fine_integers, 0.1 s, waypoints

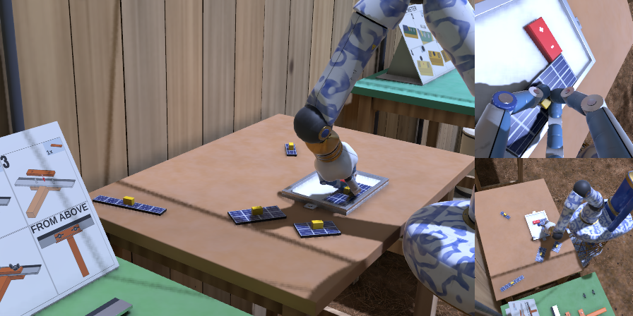R 402 -23 36, 0 -69 -72, -88 -34 33, 3, tips 0 -14 147, 3 1 144, -9 7 147. Camera -203 1169 592, 57 -74 -36, -79 -62 2
40247,-2300,3558,20940,-12488,5072,350,0,-1396,14681,319,149,14434,-922,730,14727

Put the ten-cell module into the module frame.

40248,-2299,3551,21029,-12497,5047,504,0,-1495,14674,466,248,14432,-1019,734,14723
